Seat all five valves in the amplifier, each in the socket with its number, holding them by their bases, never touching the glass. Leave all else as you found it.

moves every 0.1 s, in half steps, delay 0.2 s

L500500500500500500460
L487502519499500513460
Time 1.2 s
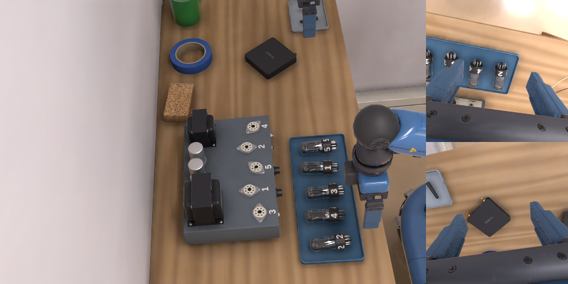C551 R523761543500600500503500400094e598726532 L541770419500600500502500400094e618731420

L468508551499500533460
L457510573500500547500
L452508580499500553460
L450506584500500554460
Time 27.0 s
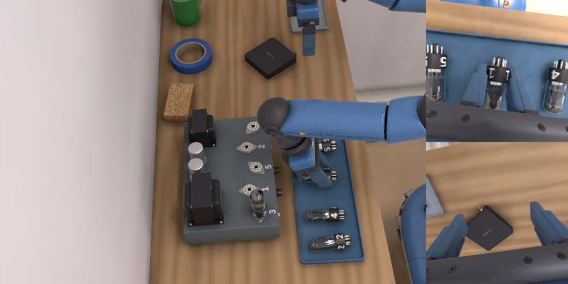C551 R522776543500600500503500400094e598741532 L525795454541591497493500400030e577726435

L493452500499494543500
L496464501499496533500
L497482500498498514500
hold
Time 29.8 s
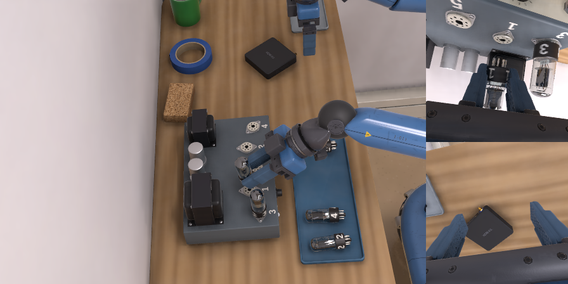C551 R523776543500600500503500400094e598741532 L482774442417555487516501401030e607742427

L503514500
L500512500
L500510500
L500508500
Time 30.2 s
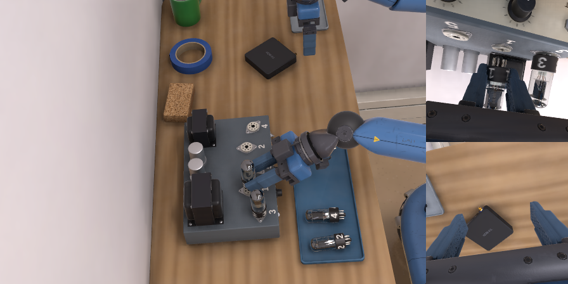C551 R523776543500600500503500400094e598741532 L483778442412545486515500401030e610743427

L500508500
L500508500
L502512499
L503512500
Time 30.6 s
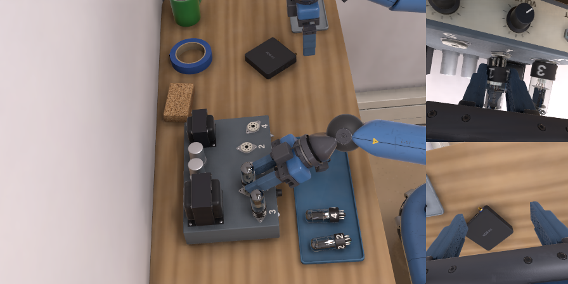C551 R523776543500600500503500400094e598741532 L482780442412545486515500401030e610743427

hold
hold
L501516502502500496500
L501528502501500494500
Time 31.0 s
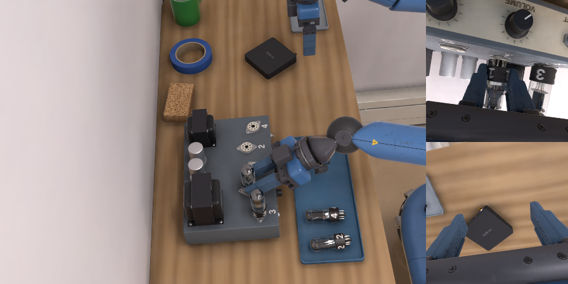C551 R523776543500600500503500400094e598741532 L482781442412545486516500401030e610743427

L501534502503500493500
L500540500503500490500
L502544499
L502542499
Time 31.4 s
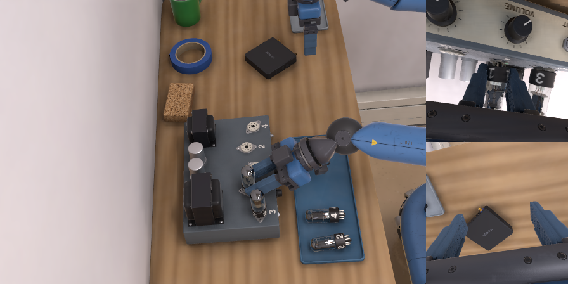C551 R523775543500600500503500400094e598740532 L482782442412545486516500401030e609743427

L503524500500500493500
L503508500502500496500
L503498500502500499500
L501490502
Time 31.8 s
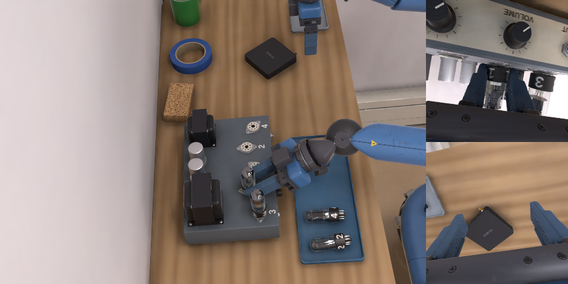C551 R523776543500600500503500400094e598741532 L482783442412545486516500401030e608743427

hold
L501488502
hold
hold
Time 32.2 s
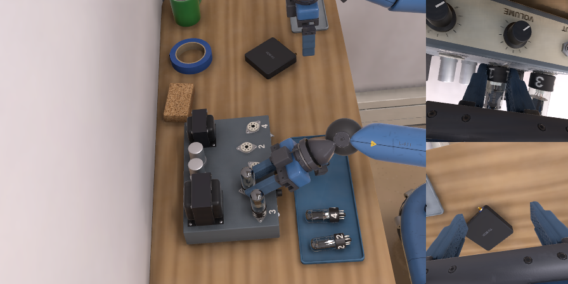C551 R522776543500600500503500400094e598741532 L482783442412546486516500401030e609743427

L501492502
L501496502501500502510
hold
hold
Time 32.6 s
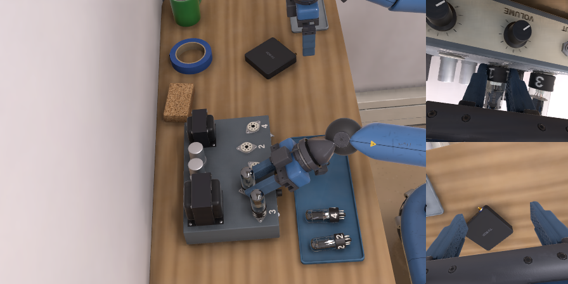C551 R522776543500600500503500400094e598741532 L482783442413547486516500401030e609743427

L503498500500500500500
L507504500
L530488503501500494500
L556472506502500486500
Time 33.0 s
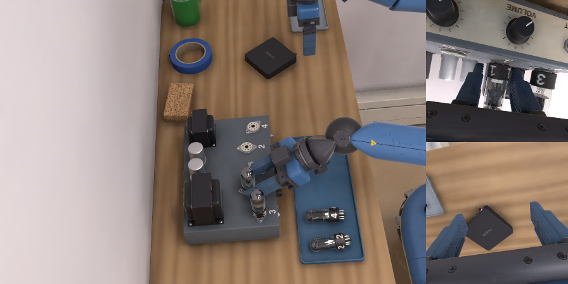C551 R523776543500600500503500400094e598741532 L482782442412546486516501401040e609743427

L571466503503500473500
L573470499504502458500
L569486489504506448500
L562500480504510445468
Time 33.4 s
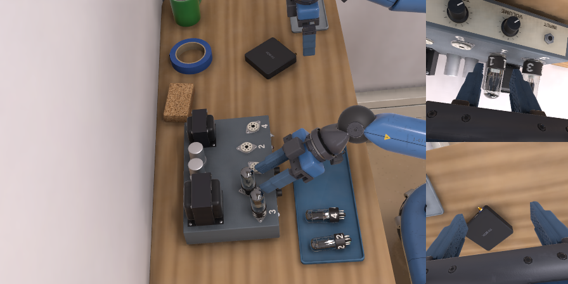C551 R523776543500600500503500400094e598741532 L492777443418555487516501401040e616745425

L556508472503510443500
L554510466504512440500
L554512466503512439500
L552514467501510440500
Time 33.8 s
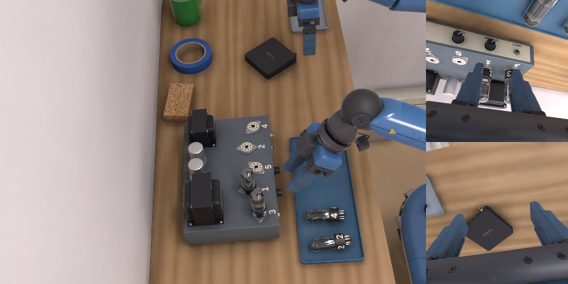C551 R523776543500600500503500400094e598741532 L506776439445583493510498401040e614744424

L548520468502510442500
L543526471503510443500
L535536477501510447500
L523540484500508453500
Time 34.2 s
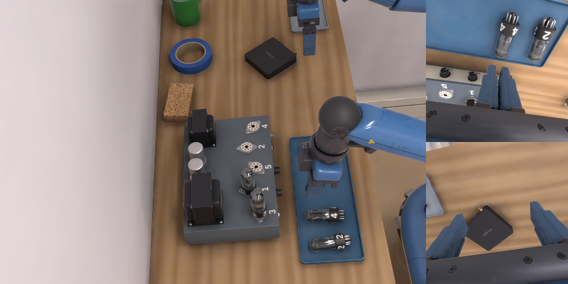C551 R523776543500600500503500400094e598741532 L517779432485599498500498400007e603741423

L513524491500504470500
L505506496
hold
hold
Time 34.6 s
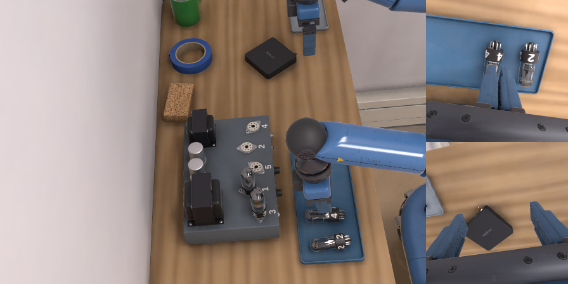C551 R522776543500600500503500400094e598741532 L522786428517599499494500400007e592737423

hold
L519506499
L536516499
L540524498
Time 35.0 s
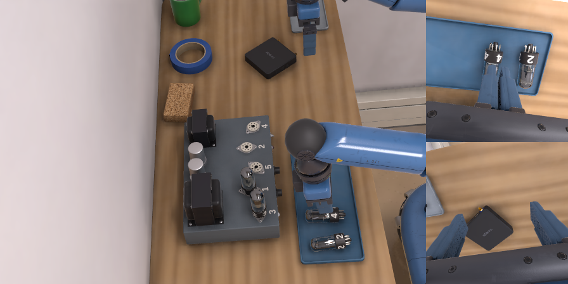C551 R523776543500600500503500400094e598741532 L523786428517598499494500400007e592737423

L535526497
L522522499
L507516503
L500508517
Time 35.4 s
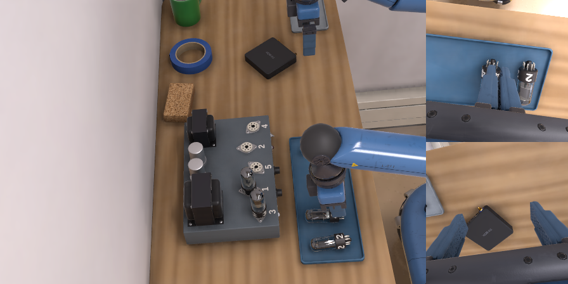C551 R523776543500600500503500400094e598741532 L530791428517598499494500400007e600740422

L501504532
L501504539
L502502540
L502504540
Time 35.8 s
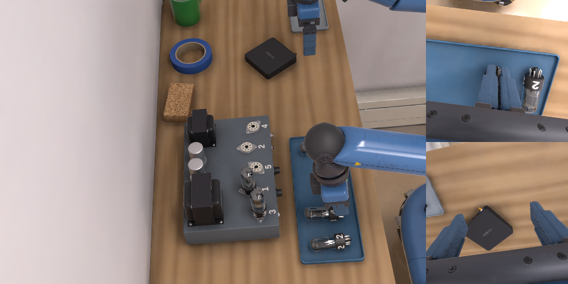C551 R523776543500600500503500400094e598741532 L531793431517599499494500400007e600740423

L503504538
L501506529
L501504519
L501496509
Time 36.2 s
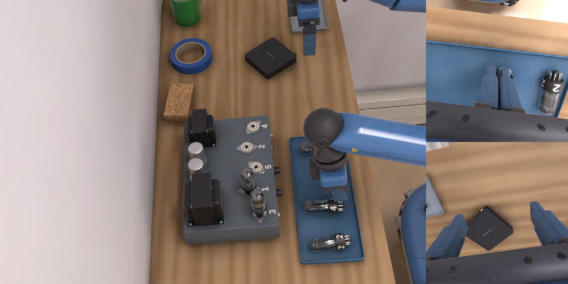C551 R523776543500600500503500400094e598741532 L532793440517599499494500400007e600740426

L500488497
L497490472
L495500452
L496506464
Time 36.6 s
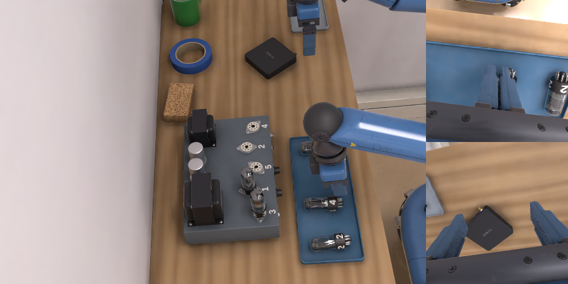C551 R523776543500600500503500400094e598741532 L532792442517598499494500400007e600740426

L499508488
L502506516
L502502533
L502502540
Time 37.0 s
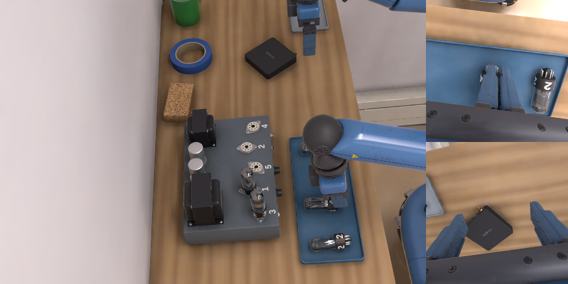C551 R523776543500600500503500400094e598741532 L531793435517598500494501400007e600740424

L503502542
L504504539
L503504538
L504506529
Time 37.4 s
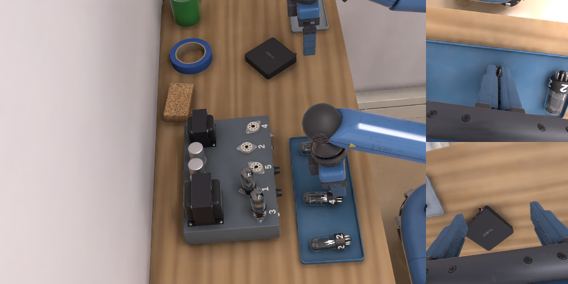C551 R523776543500600500503500400094e598741532 L532792443517599499494500400007e599740427

L503504518
L501498509
L498488501502500499535
L483478493501500494500
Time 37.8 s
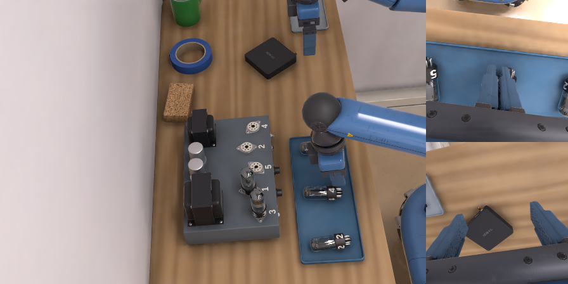C551 R523776543500600500503500400094e598741532 L532793449517599499494500400007e599739429

L467476485500500490500
L457484482499500488500
L457492482498500487500
L472496488499500491500
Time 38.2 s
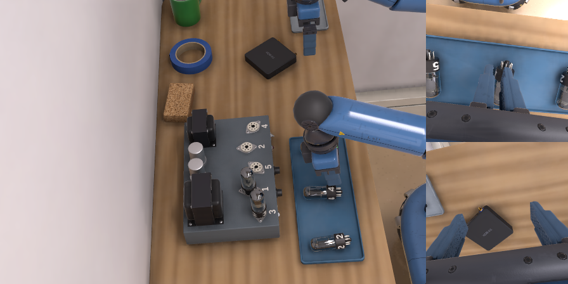C551 R523776543500600500503500400094e598741532 L528789448521598499494501400021e593737429

hold
L502498499
hold
hold
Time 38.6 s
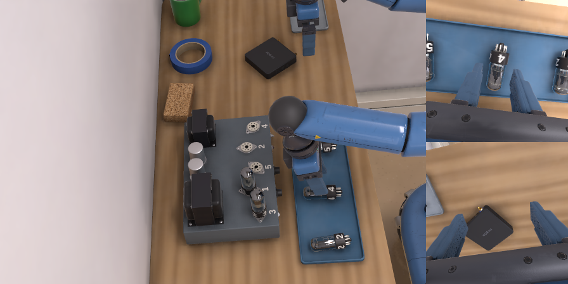C551 R522776543500600500503500400094e598741532 L522788445528596499494500400042e584732430

hold
L509514499499502488500
L518528497498502477500
L520532498500502476500
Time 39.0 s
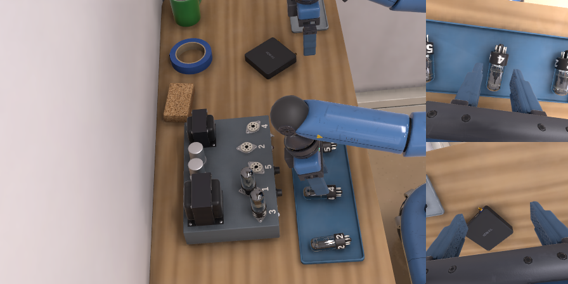C551 R523776543500600500503500400094e598741532 L522788445527596499494500400042e585732430

L516532498500502480500
L512530499498502484500
L510524500499500488460
L507514500500500493460
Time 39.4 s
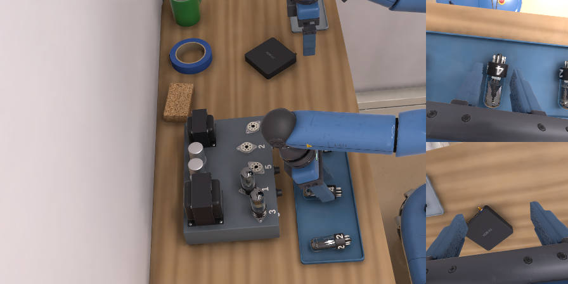C551 R523776543500600500503500400094e598741532 L526795445543590497493501400042e578728431

L503504500500500497460
L500498500500500500468
L500496500500500503500
L498482501499498513500
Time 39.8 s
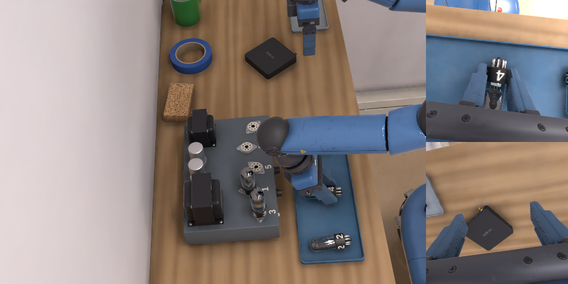C551 R523776543500600500503500400094e598741532 L528799445549587497492501400030e574724431

L498466501500496524500
L497456500499496533500
L496452498497496537500
L494450499498494541500
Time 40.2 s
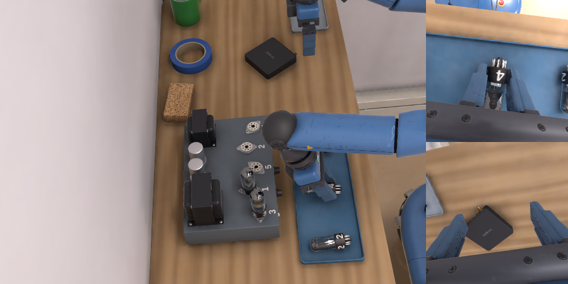C551 R522776543500600500503500400094e598741532 L527795445540592497494500400030e581730430

L493454500499494540500
L496472501499496526500
hold
hold
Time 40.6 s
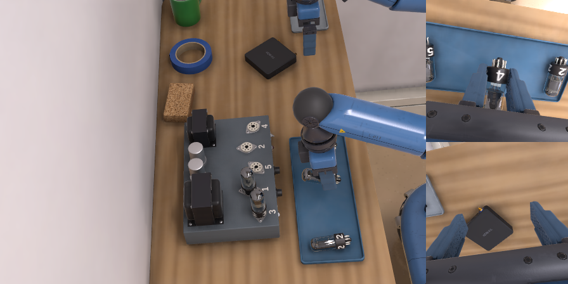C551 R523776543500600500503500400094e598741532 L526784445511599497498497400030e596738428

hold
L491486511499498518500
L481474529498496538500
L470470554498494548500
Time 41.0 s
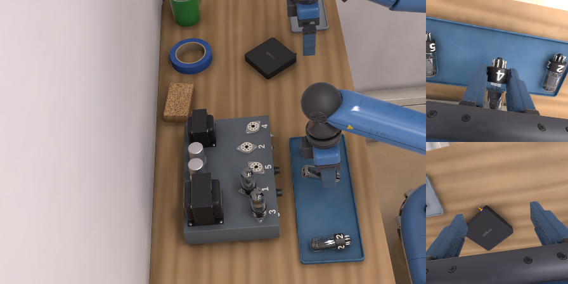C551 R522776543500600500503500400094e598741532 L526783445508600497499497400030e598739428

L457472573499494550500
L447478590500494547500
L442482597500494544500
L435484597499494543500
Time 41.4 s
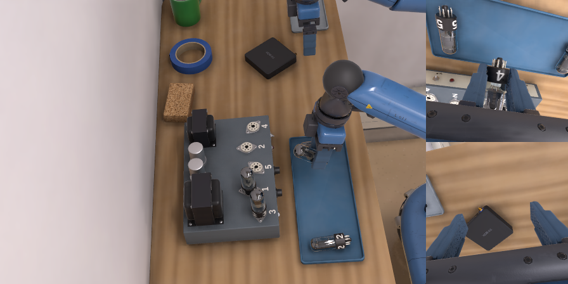C551 R523776543500600500503500400094e598741532 L519777455475597495504496400030e605741430

L431484592497494544500
L424486580499494546500
L415490564500496547500
L414496538499496543500
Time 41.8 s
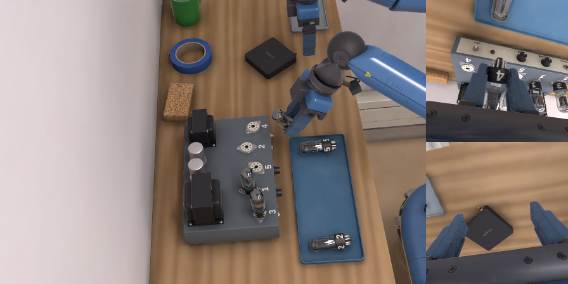C551 R522776543500600500503500400094e598741532 L505774476446584491511497401030e603739439

L421500518500496537500
L452500505501498522500
L483500500500500507500
hold
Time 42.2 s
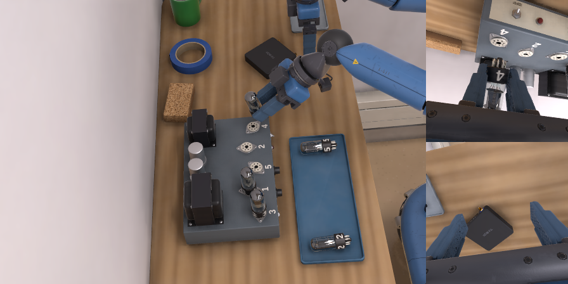C551 R523776543500600500503500400094e598741532 L487773485423563488515500401030e597735446

hold
hold
hold
L502508499498498511500
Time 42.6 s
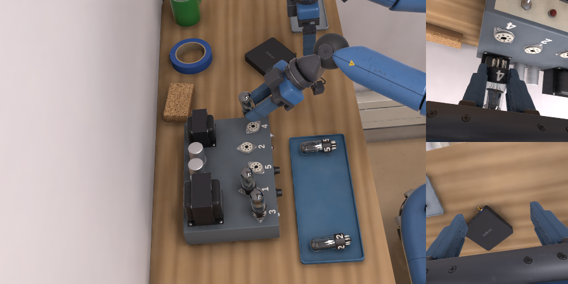C551 R523776543500600500503500400094e598741532 L485773486421560488515501401030e596735446

L506514498496496522500
L507518500496498525500
L506514501497500520500
L504514502498500511500
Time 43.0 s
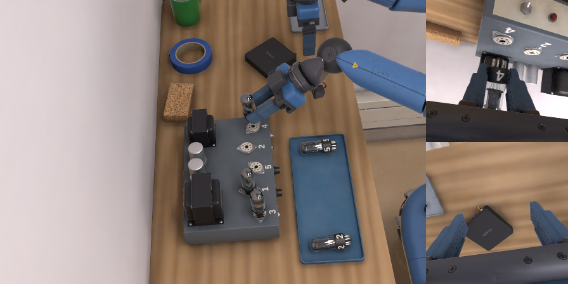C551 R522776543500600500503500400094e598741532 L485775485417554486517500401030e598735446

L501514502
L500512500
L500508500
L500508500
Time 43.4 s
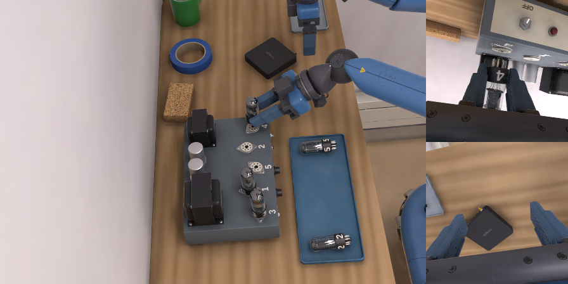C551 R523776543500600500503500400094e598741532 L486778486412545485517500401030e599736446

L502508499
L502510499
L500512500
hold
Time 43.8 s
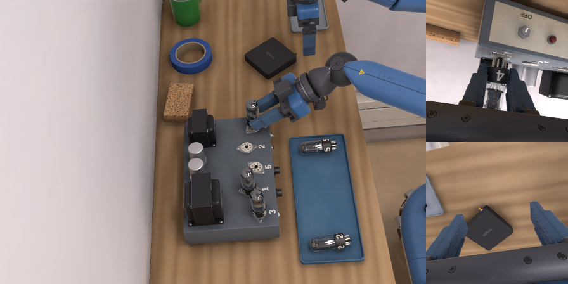C551 R523776543500600500503500400094e598741532 L486780486412545485517501401030e599736446

L503504500
hold
hold
L503514500500500497500
L501526502501500494500
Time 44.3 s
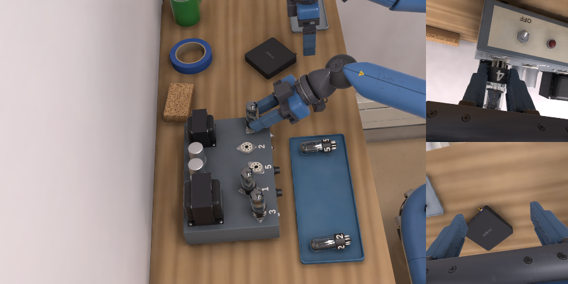C551 R523776543500600500503500400094e598741532 L486781485412545485517500401030e599735446

L501532502501500492500
L500538500
L502542499503500490500
R494504502 L502540499
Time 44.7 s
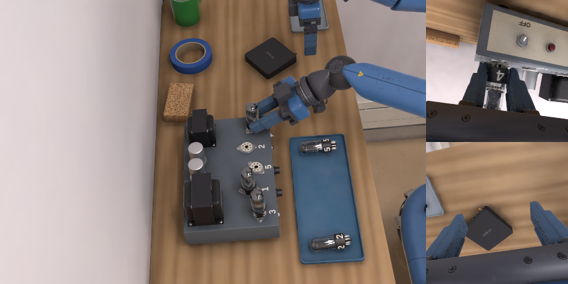C551 R523775543500600500503500400094e598740532 L485783486412545486516500401030e597735447

L503522500500500493500
L503506500500500497500
L503496500500500500500
L501488502
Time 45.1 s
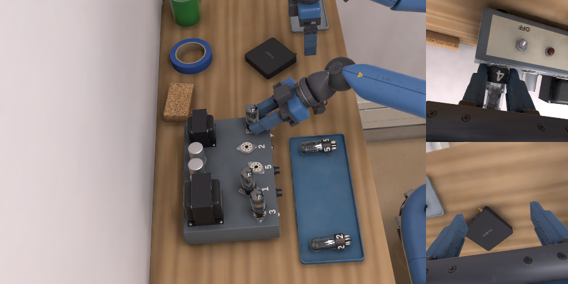C551 R523776543500600500503500400094e598741532 L485784486412545486516500401030e597735447

L501486502
R503496500
hold
hold
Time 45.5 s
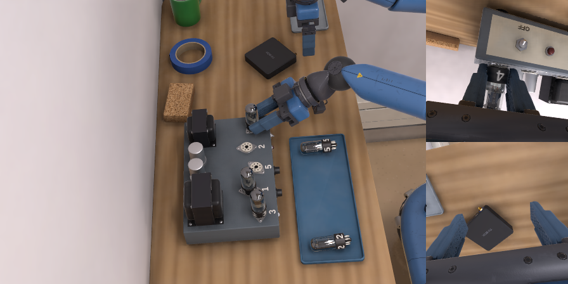C551 R522776543500600500503500400094e598741532 L485784486413546486516500401030e598736446

L501492502
R504498499 L501496502501500502510
hold
hold
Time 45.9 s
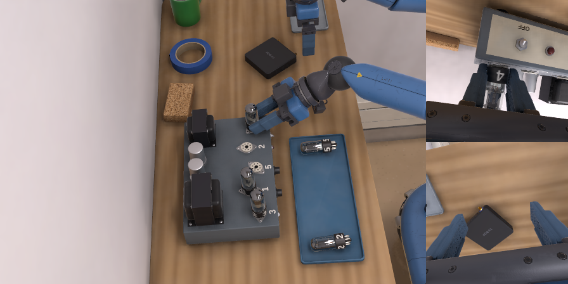C551 R522776543500600500503500400094e598741532 L485784486413547486516500401030e598735447

hold
hold
hold
L509502499499500498500
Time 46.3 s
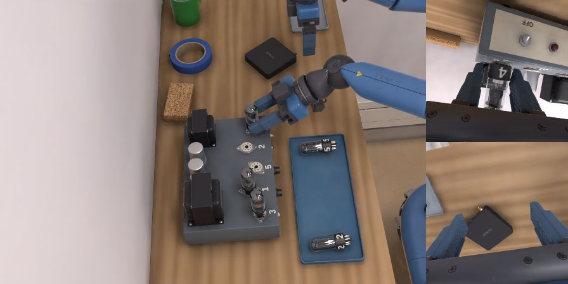C551 R523776543500600500503500400094e598741532 L485782486412546486516501401040e598735447

R500500500 L531486502500500493500
L557472503502500486500
L569468487504500472500
L572470460505500459500
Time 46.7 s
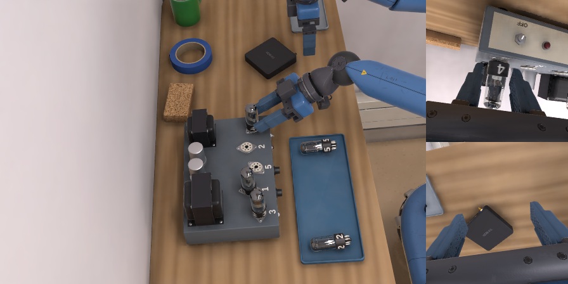C551 R522776543500600500503500400094e598741532 L490781486414549486516500401040e600736446

L563484427506502454500
L550498399505504452468
L541506383506504454500
L539508377504502455500
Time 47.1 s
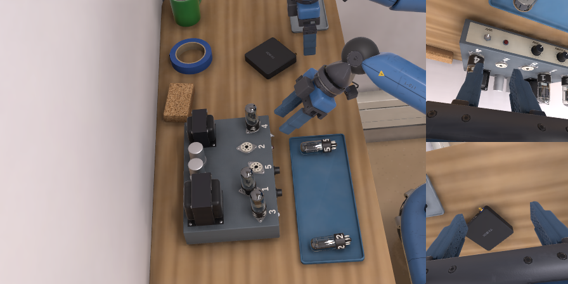C551 R523776543500600500503500400094e598741532 L504775475432573490515500401040e609741437

L539508377504502458500
L538508379504504458500
L537512377504504455500
L535514378504502455500
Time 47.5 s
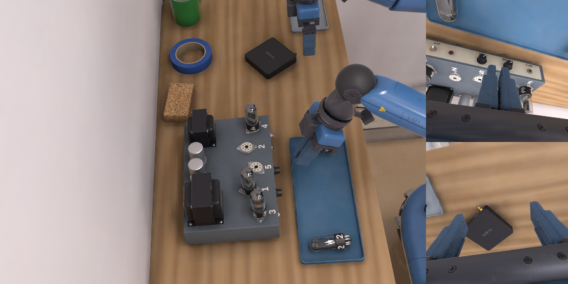C551 R523776543500600500503500400094e598741532 L513777449458591495512499401007e610743428

L533518379503502453500
L534524386504504450500
L529534407504504450500
L522538432504502455500
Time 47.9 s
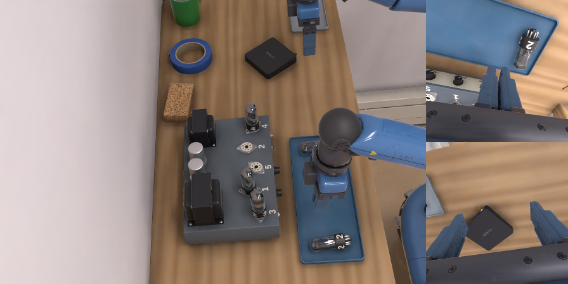C551 R523776543500600500503500400094e598741532 L520780424491600499508500400007e604742422

L513526463502502472500
L505508486
L503500498499500498500
hold
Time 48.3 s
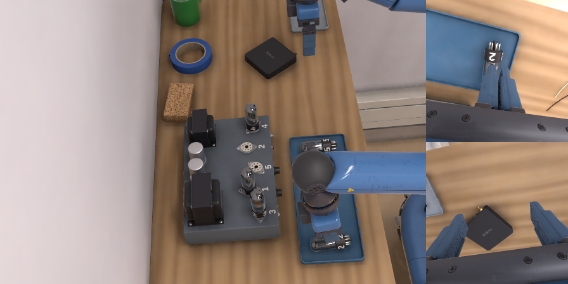C551 R522776543500600500503500400094e598741532 L524787411517599501506500400007e594738417

hold
hold
L518506501
L537514503
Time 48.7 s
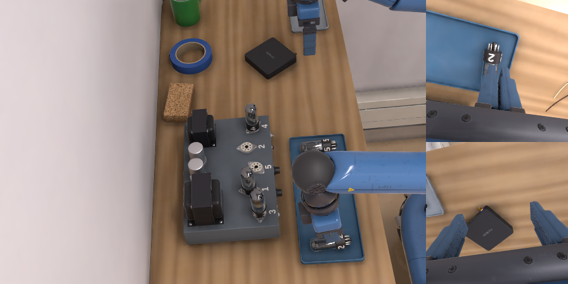C551 R523776543500600500503500400094e598741532 L524786411517598501506500400007e593737417

L541522502
L534526503
L520522500
L505516504
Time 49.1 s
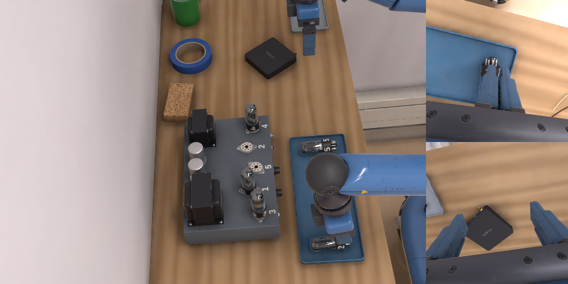C551 R523776543500600500503500400094e598741532 L531790412517599501506500400007e599740417

L497508520
L497504537
L499504546
L497504547
